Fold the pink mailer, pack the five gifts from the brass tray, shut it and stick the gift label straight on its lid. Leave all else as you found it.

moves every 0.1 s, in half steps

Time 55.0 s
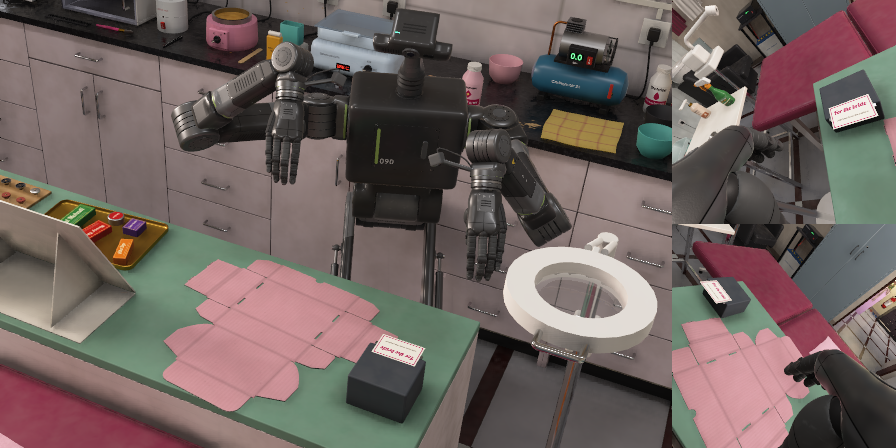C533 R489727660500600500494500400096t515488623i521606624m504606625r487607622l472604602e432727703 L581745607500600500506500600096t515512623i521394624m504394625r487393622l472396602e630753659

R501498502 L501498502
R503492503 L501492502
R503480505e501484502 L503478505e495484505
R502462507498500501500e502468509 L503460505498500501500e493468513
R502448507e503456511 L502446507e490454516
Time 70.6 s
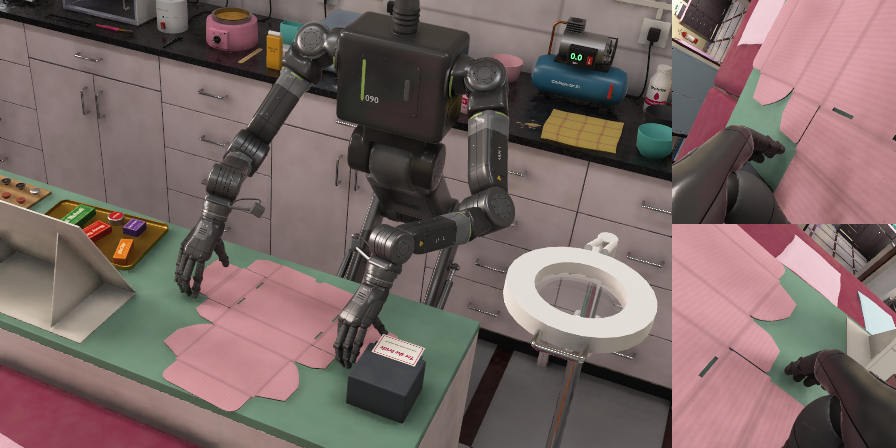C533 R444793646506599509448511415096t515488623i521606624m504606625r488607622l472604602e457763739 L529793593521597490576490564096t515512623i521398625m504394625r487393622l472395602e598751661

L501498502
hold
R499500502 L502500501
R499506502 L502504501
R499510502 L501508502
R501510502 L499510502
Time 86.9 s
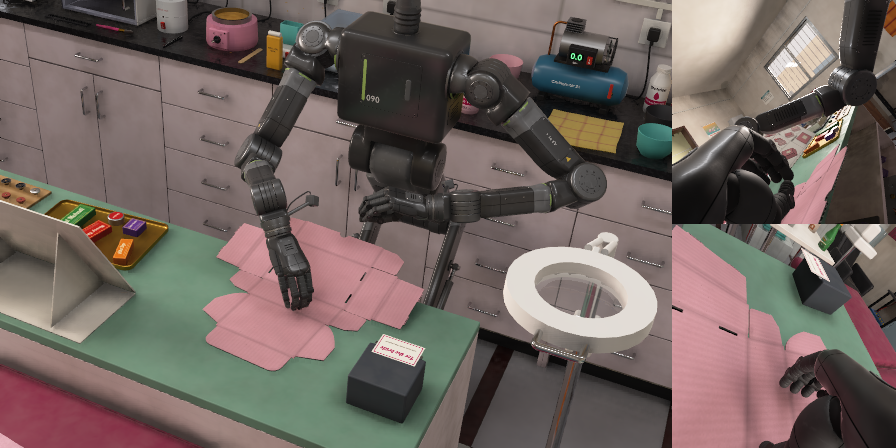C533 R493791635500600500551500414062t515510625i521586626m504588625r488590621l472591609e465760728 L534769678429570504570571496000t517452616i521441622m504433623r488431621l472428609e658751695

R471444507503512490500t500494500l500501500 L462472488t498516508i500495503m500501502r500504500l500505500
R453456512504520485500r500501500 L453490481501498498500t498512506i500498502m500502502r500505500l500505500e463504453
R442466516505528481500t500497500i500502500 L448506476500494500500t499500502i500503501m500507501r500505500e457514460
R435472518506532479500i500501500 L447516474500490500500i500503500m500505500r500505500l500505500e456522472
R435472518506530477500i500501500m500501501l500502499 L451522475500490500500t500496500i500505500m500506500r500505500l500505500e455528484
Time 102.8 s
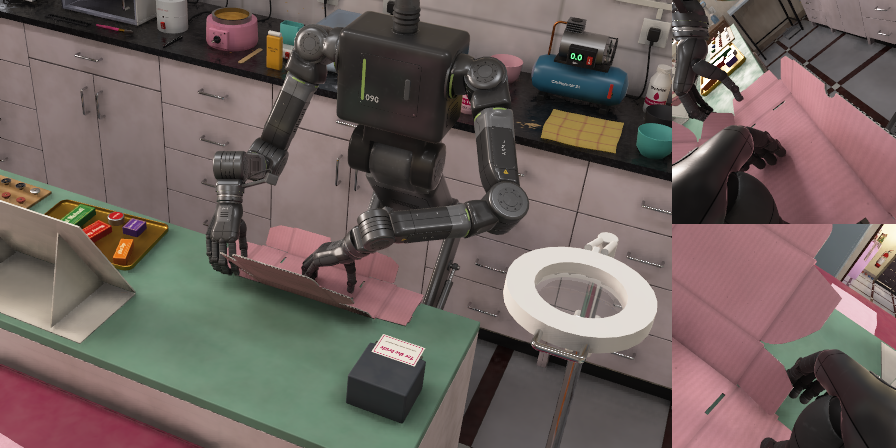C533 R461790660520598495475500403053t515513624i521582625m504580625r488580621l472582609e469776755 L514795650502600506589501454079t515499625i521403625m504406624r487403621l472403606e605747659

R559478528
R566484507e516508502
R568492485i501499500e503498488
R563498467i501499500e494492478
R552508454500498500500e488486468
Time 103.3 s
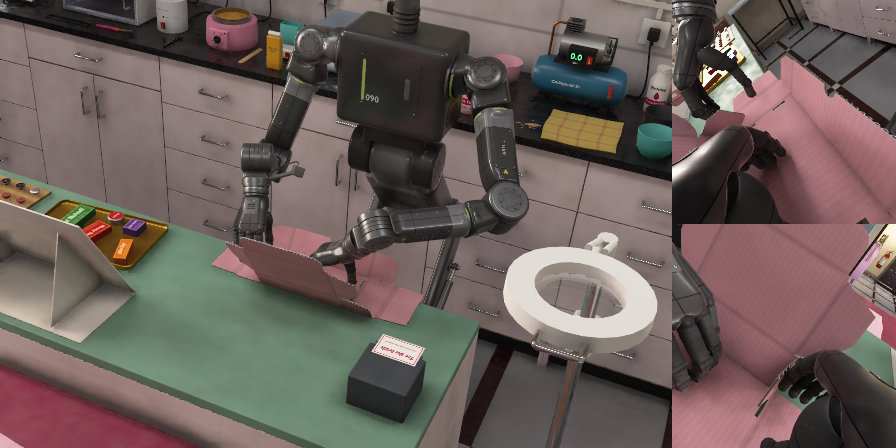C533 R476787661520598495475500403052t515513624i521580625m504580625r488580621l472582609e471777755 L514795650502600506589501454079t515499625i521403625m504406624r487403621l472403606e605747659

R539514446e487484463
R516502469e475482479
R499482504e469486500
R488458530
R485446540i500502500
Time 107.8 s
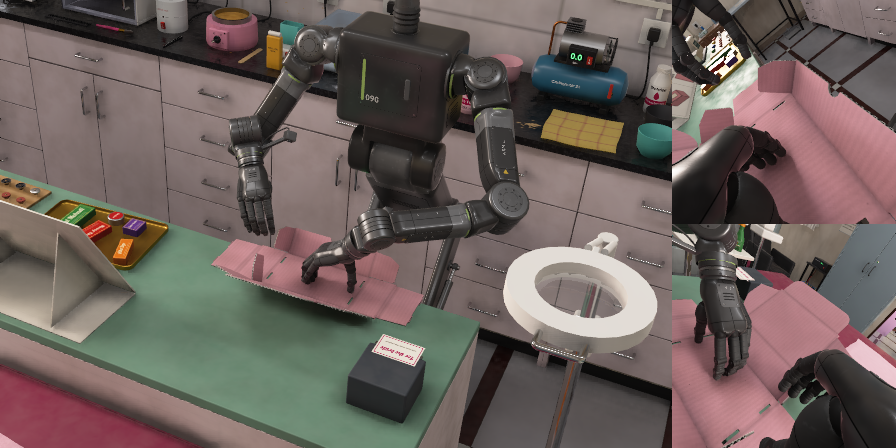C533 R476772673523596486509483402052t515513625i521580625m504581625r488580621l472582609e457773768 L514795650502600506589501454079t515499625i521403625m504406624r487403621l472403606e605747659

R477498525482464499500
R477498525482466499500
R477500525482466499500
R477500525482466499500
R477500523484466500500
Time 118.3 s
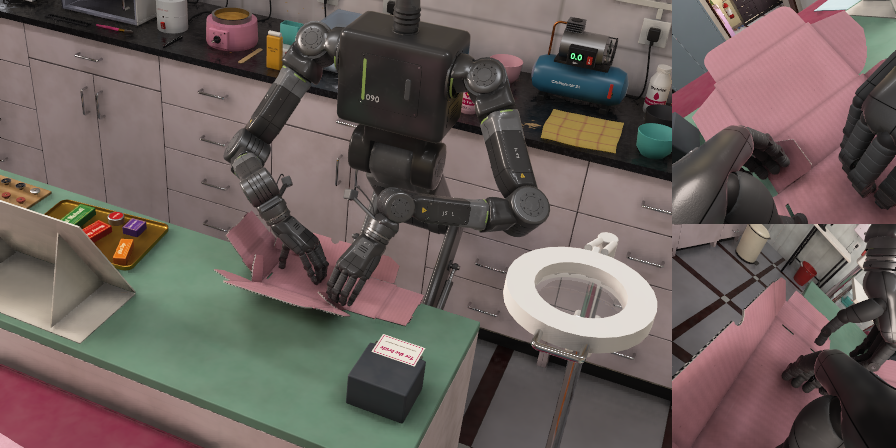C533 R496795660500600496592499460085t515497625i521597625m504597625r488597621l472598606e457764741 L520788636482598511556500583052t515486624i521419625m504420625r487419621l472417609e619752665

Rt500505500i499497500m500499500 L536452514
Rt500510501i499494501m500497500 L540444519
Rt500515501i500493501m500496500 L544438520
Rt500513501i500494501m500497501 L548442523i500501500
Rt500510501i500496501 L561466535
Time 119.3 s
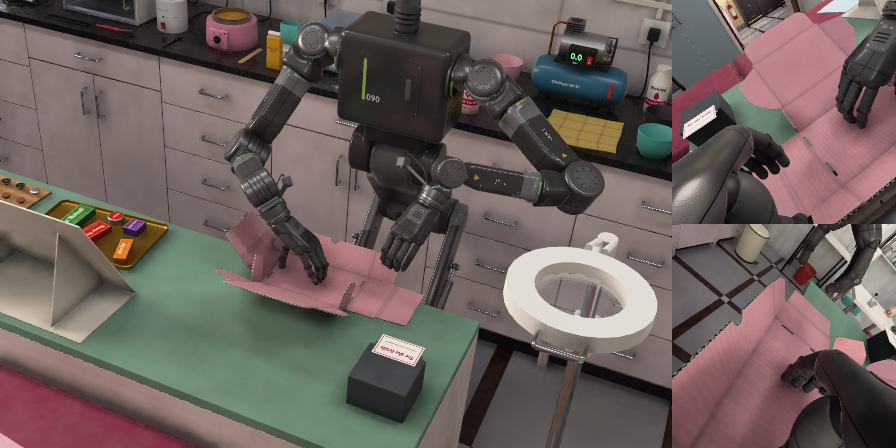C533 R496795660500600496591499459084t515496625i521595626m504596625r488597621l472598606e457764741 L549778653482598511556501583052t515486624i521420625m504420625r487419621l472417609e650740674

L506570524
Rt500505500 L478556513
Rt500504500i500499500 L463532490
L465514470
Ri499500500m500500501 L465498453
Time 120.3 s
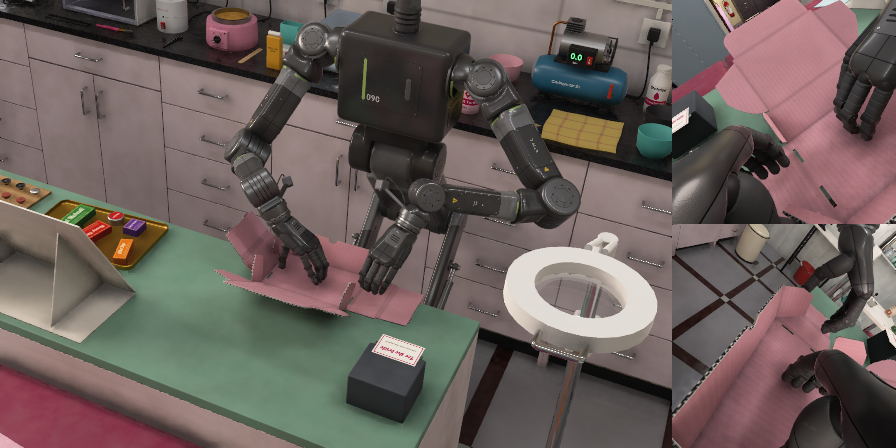C533 R496795660499600496591499459085t515496625i521595626m504596625r488597621l472598606e457764741 L535787645483598512556500583053t514488624i521420625m504420625r487419621l472417609e635750671

L440498523e445522488
L447502538t502498500
L461510547
L475510547
L492496516
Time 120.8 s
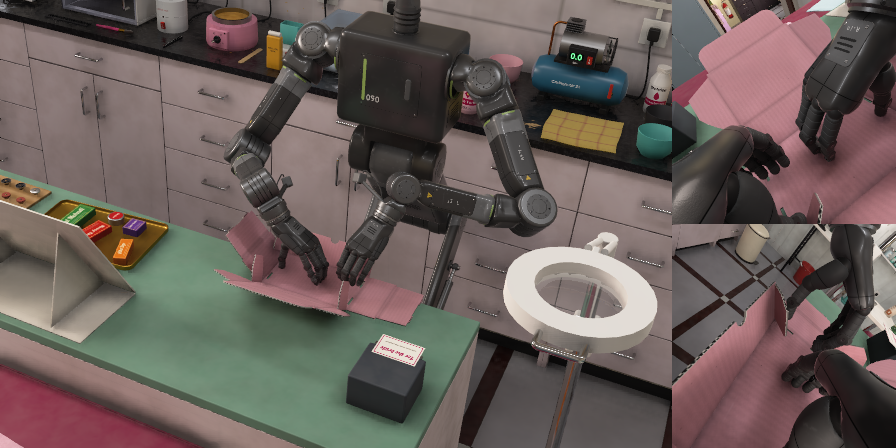C533 R496795660500600496591499459085t515496624i521596626m504596625r488597621l472598606e457764741 L524788654483598511556500583050t514485624i521420625m504420625r487419621l472417609e624756670

L502476484t502501500
L512456464
L516444463
L518434463t500501500
L524436465501498502500
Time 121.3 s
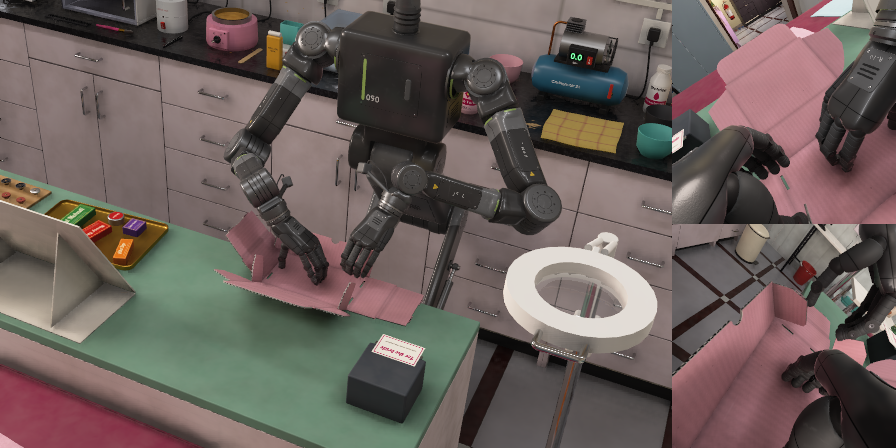C533 R496795660500600496591499459085t515496624i521596626m504596625r488597621l472598606e457764741 L527778648483598511556500583051t516486624i521420625m504420625r487419621l472417609e626751666

L539458463507496512500t499501500
L555484463513492522500
L564498461518490525500e595470533
L564500461518490527500
L562498461516490527500
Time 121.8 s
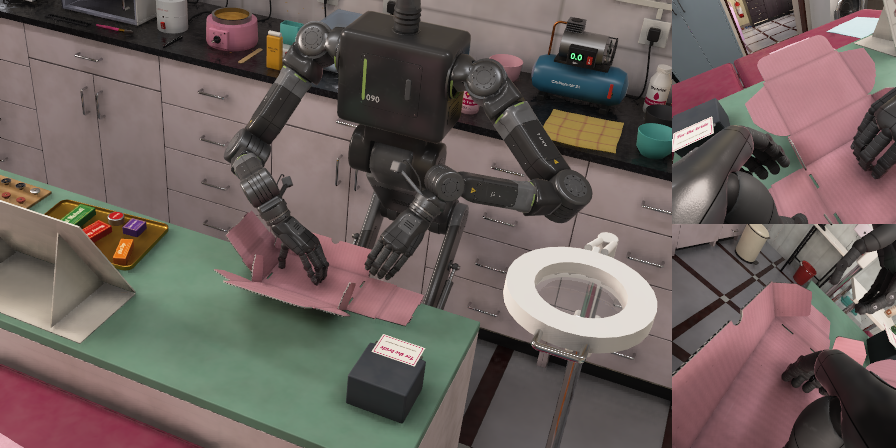C533 R496795660499600496591499459085t515496624i521596626m504596625r488597621l472598606e457764742 L540772639465592520551501586052t515487624i521420625m504420625r487419621l472417609e644743671

L562498463515490529500
L562498463517490529500
L557498465516492525500
L535498476509494515500
hold
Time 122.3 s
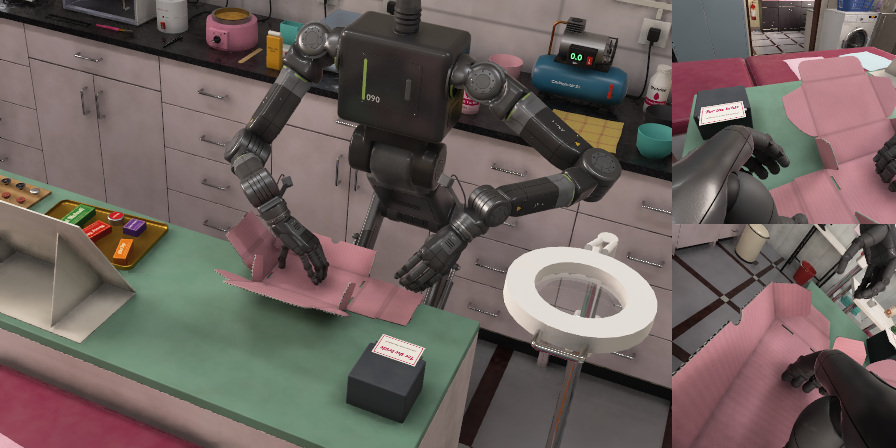C533 R496795660499600496591499459085t515496624i521596626m504596625r488597621l472598606e457764742 L553771631445579527544500590052t515487624i521420625m504420625r487419621l472417609e659734679

hold
hold
hold
hold
L496500501
hold
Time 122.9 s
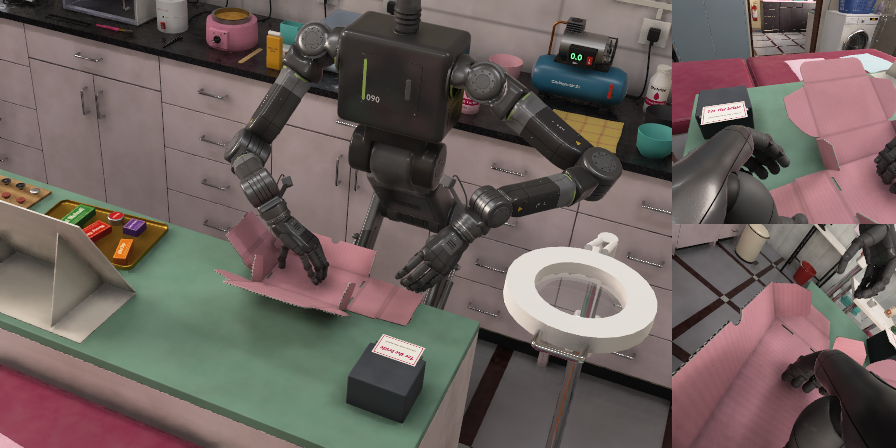C533 R496795660500600496591499459085t515496624i521596626m504596625r488597621l472598606e457764742 L553771631445579527544500590052t515487624i521420625m504420625r487419621l472417609e659734679

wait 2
Lt501500500i500499500
Lt519496501i501488500m500494501r500499500
Lt543470493i503466494m500475502r499489500l499496499
Lt552447477i504453484m500452494r498468497l495486496
Lt534431460i504455476m500445484r496449485l490471486
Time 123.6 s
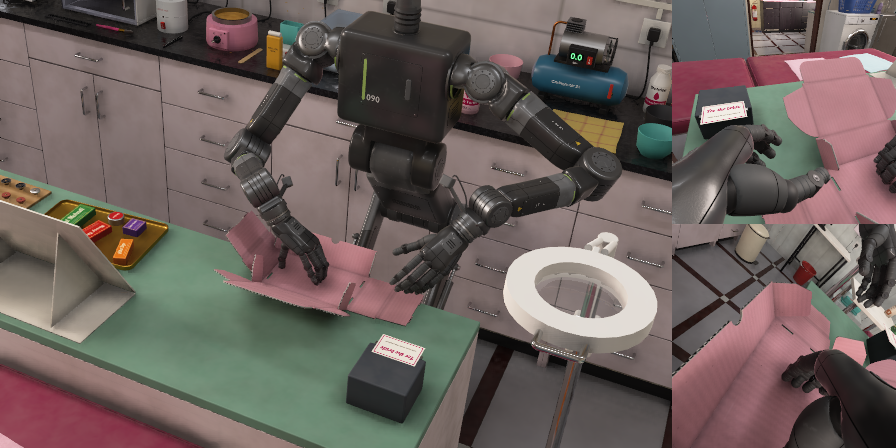C533 R496795660500600496591499459085t515496624i521596626m504596625r488597621l472598606e457764742 L553771631445579527544500590054t566451612i524380616m504383625r486397621l469408607e659734679

Lt497434456i503472481m500454476r496456482l490469481
Lt485458470i502486488r498474485l493476481
Lt489481485i501493493r499491493l497487488
Lt496498500i501501501m501509507r500501500
Lt496508510i502511510m501559523r502532516l500510508
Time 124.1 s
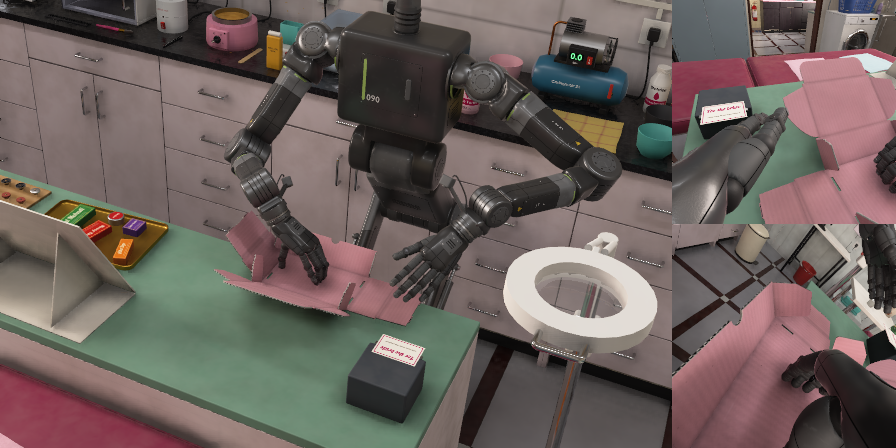C533 R496795660500600496591499459085t515496624i521596626m504596625r488597621l472598606e457764742 L553771631445579527544500590026t558399577i527360600m504355610r483364605l461377586e659734679

Lt488516517i502525520m501602497r505583505l507551519
Lt479520515i501528519m501594454r507595463l516581493
Lt479513508m501551439r505564440l516570460
Lt486508504r502520455l514533454
Lt495503501m500500488l505504472
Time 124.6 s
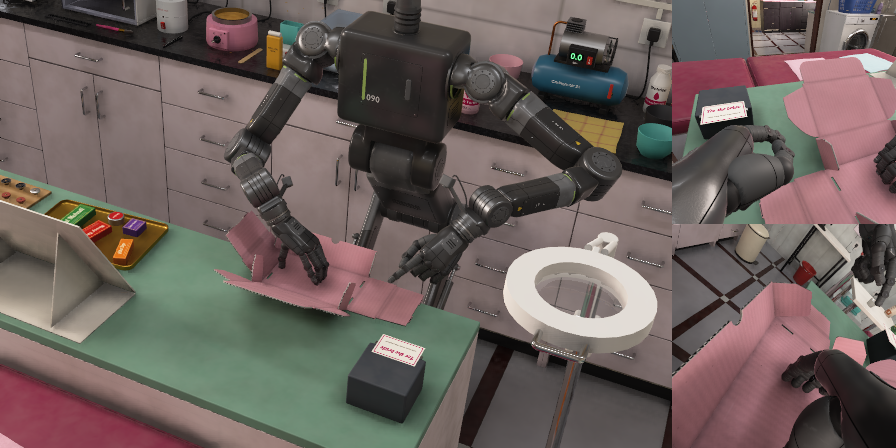C533 R496795660500600496591499459085t515496624i521596626m504596625r488597621l472598606e457764742 L553771631445579527544500590000t533419595i528389621m506460566r490463564l478463560e659734679

Lt499503501m500500496r500500498l500500493
L491506494501500502500r500499495l500499496
L474530472507494514500t500502500m500500499
L456554449510490523500r500500498
L446568438513488528500r500500499
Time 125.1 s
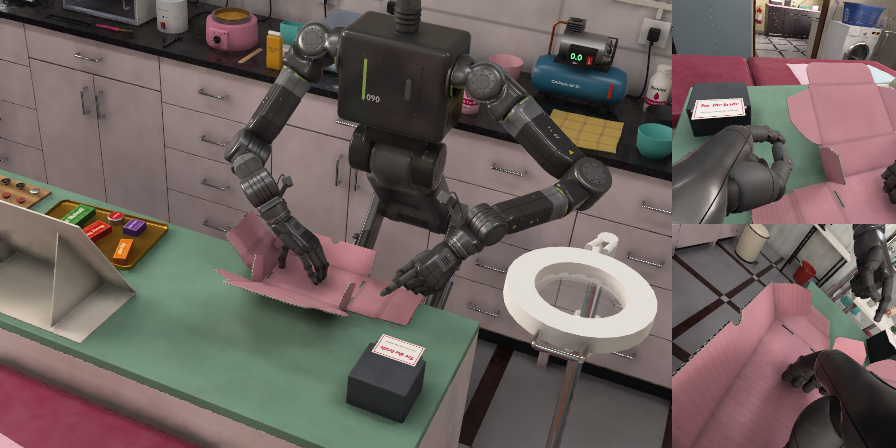C533 R496795660500600496591499459085t515496624i521596626m504596625r488597621l472598606e457764742 L547778625435571528540500592000t533422595i528390622m505460564r490463559l478462554e654741678

L443568435513486530500
L442568437512486532500
L442564445511486530500
L440540478508490523500
L440512515506496518500
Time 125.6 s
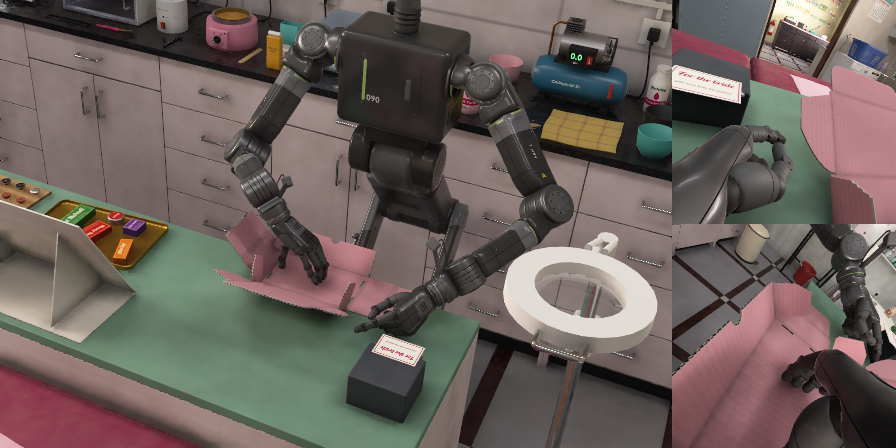C533 R496795660500600496591499459085t515496624i521596626m504596625r488597621l472598606e457764742 L532791614418550527532500595000t533422594i528390622m505460564r490463559l478462554e636758678

L447494538503498513500
L457488544503498511500
L473480549504500509500e514498508
L484476554e524494511
L487480557501500502500i501500500e523500516
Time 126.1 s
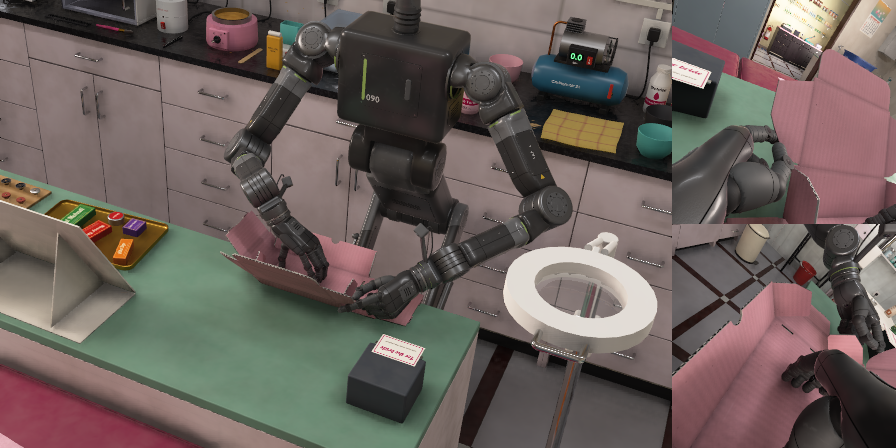C533 R496795660500600496591499460085t515496624i521596626m504596625r488597621l472598606e457764741 L525786626414543528531500595000t533422594i528389621m505460564r490463559l478462554e636760681

L487490559501500502500
L491500556
L498510553i501501500
L504520547
L508524539i501502500
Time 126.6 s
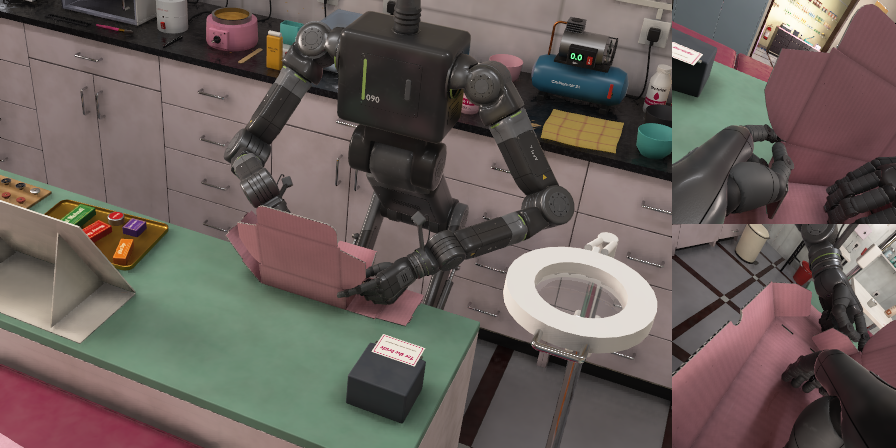C533 R496795660500600496591499459085t515496624i521596626m504596625r488597621l472598606e457764741 L525788639414542528531500595000t533422594i529389621m505460564r490463559l478462554e640764689

L506526522
L502528509i500504501
L498528501i500503501
L498524499
L498524501i499503502
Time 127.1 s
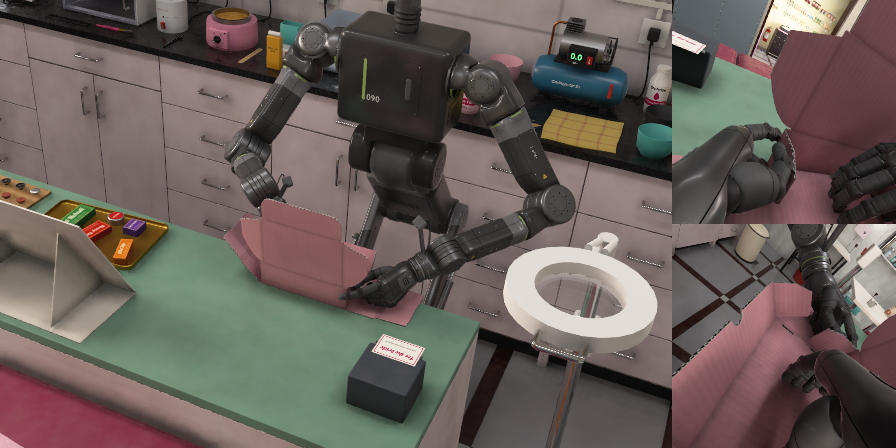C533 R496795660499600496591499459085t515496624i521596626m504596625r488597621l472598606e457764741 L525792641414543527531502595000t533422594i530388620m505460564r490463559l479462553e641764690

Li498504502l499500502
Li498504502l499500502
Li498505502
hold
R495506503 Ll497500503
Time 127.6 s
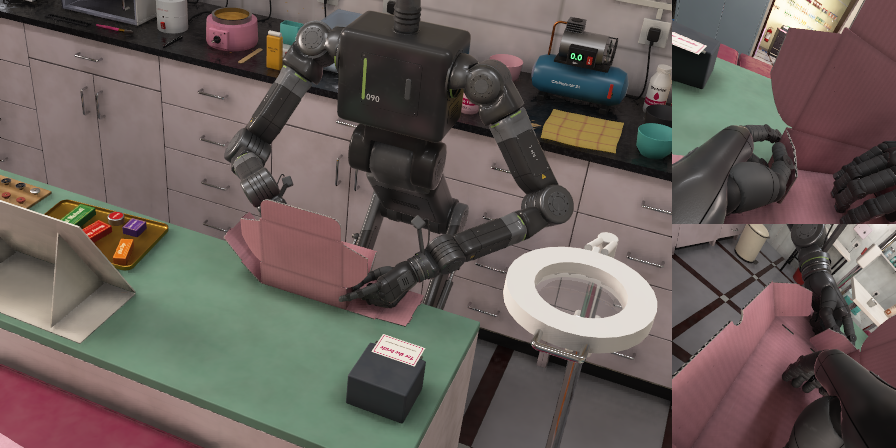C533 R496795660499600496591499459085t514497624i521596625m504597625r488597621l472598606e457764741 L525793641414544526530502595000t533422594i529390621m505460564r491463558l480463553e640765691

R493482502i500498500m500498500r500498500l500498501 Lr500499500
R493444504t501506501i500496500m501495500
R490404506t501512501i500493501m500494500r500496500l500496502 Ll496499503
R489386510t501521501i500489501m500493500
R489386510t500498500i501500500m500499501r500497500e482468475 Ll496499503
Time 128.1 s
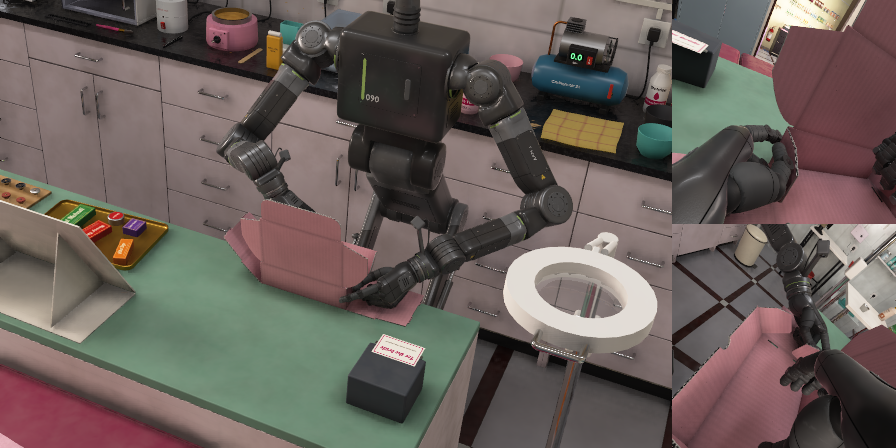C533 R494776663499600496591499459061t516513626i521587626m504590625r488593621l472594608e453760739 L526793641414544526529501596000t533422594i529390621m505460564r491462559l478463553e640765692

R479416517499506496500t500499499i500499499m500499500 Ll497499504
R463462530495518488500t499490499i500505499m500502500
R450496539492526483500 Ll498499504
R447508542491530481500i500501500m500501500r500499500 Ll498498504
R448510540489530480500 Lr500501500l497498505
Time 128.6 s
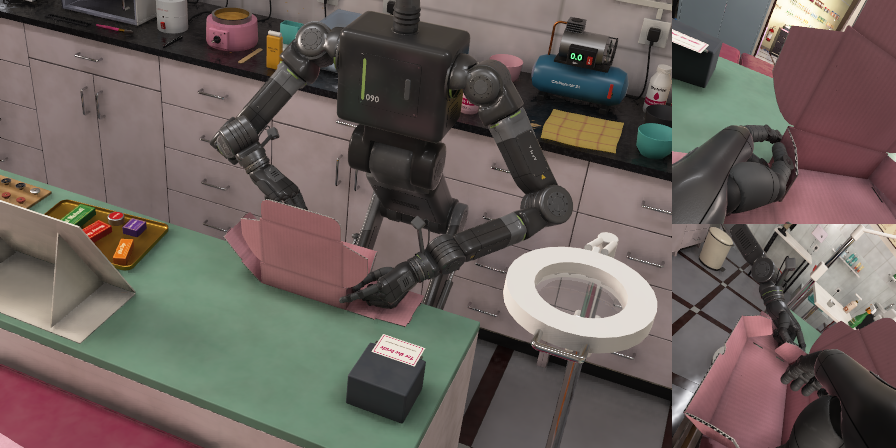C533 R484769671509599489582486444073t515503625i521591625m504591625r488592621l472593608e448761750 L526793641414544526529501596000t533422594i529390621m505460564r491462559l477463554e640765692

R450510541489528480500t500498500m500499500 Ll497498505
R450510541491528481500t500501500i500499500l500499500
R450508541491528481500t500506500i500497500m500498500 Lr500500499
R454506509493522486500t500501500i500499500m500499500
R460504463498510493500t500506500i500497500m500498500 Ll498498504
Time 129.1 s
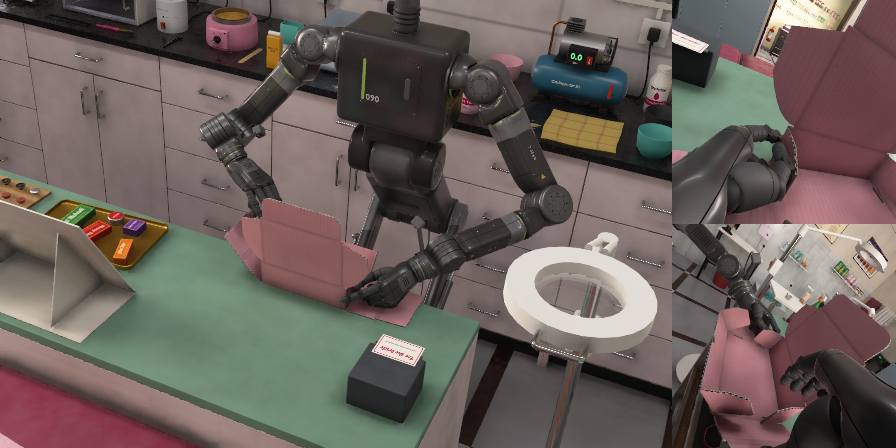C533 R472771678520595477564469429069t515505625i521589625m504590625r488591621l472592608e447766773 L526793641414544526529501596000t533422594i529390621m505460564r490462559l476463555e640765692

R465504429t500497500i500502500m500501500
R470506420m500501500e504492431
R474508425500500500500 Ll498499503
R475508431l500503499
R481504470 Li500505502
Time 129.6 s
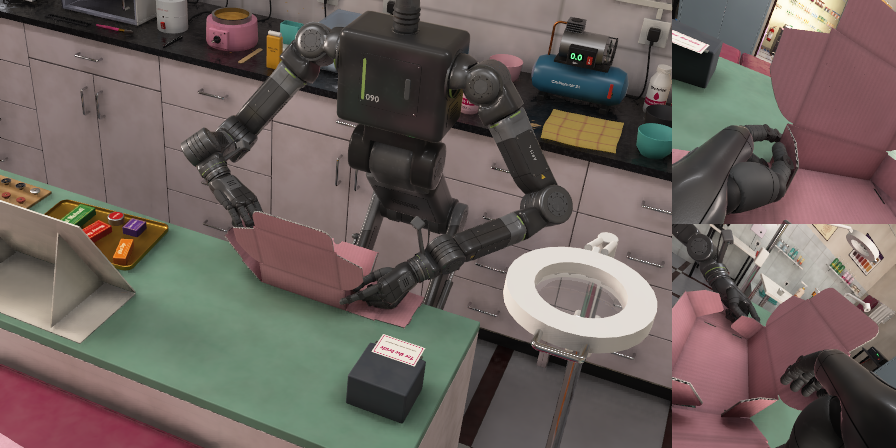C533 R465772661521595478564469430072t515503625i521590625m504590625r488591621l473593608e447763757 L526793640414545526529501596000t533422594i528387620m505460564r490462559l477463556e640765692

R490496528l499502500 Li500507503
R497490574i500499500m500499500l499498501 Li501509503r501500499l498499502
R500490587t500505500i500497500m500498500
R500494564t500510500i500494500m500497500l500498501 Li500507502
R501498529t501512500i500494500m500497500 Li500506502
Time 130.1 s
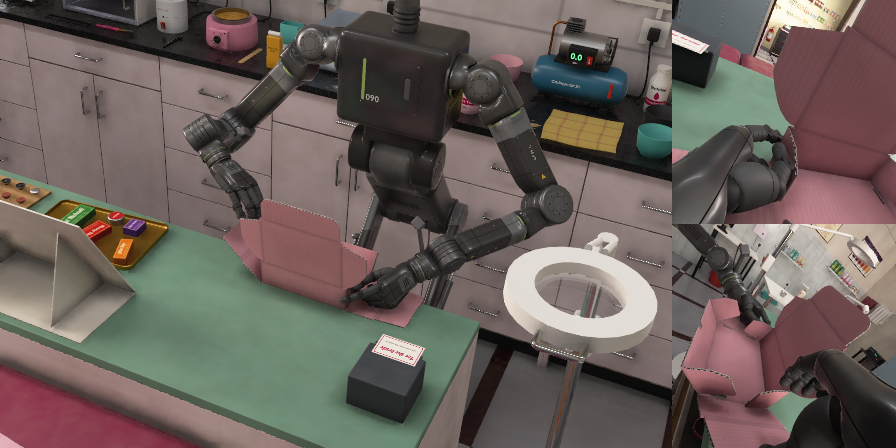C533 R464770677520595477564469429063t515510625i521586625m504588625r488591621l473591609e445764771 L526793640414544526529501596000t533422594i529390621m505460564r491462559l477463555e640765692

Rt500496500i500503500m500502500
hold
Lr501500500
R501500498
Ll498500502
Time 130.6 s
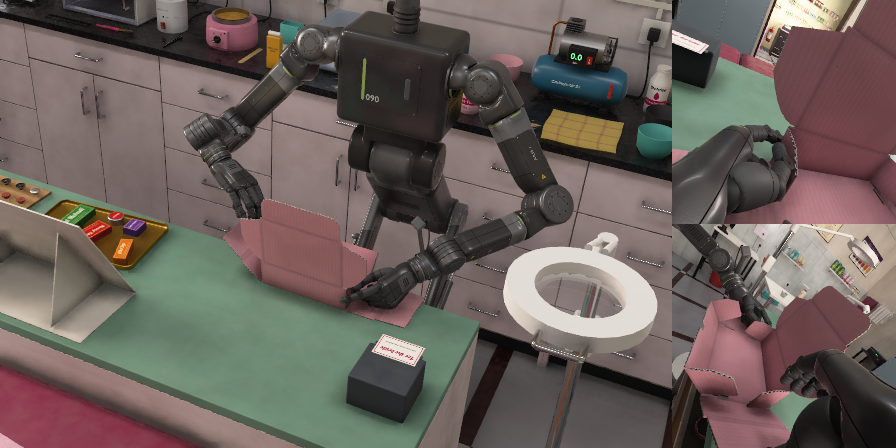C533 R465770677521595477564469429072t515504625i521590626m504590625r488591621l472592608e445764771 L526793640414544526529501596000t533422594i528391621m505460564r492462559l477463555e640765692

R481502518
R449506551499502498500 L496512509505508505500l497500501
R426510576497504497500e494492583 L495512511
R422510583497504497500e498490584 L495512511505508503500i501505502
R437532566502506501500 Lr501500499
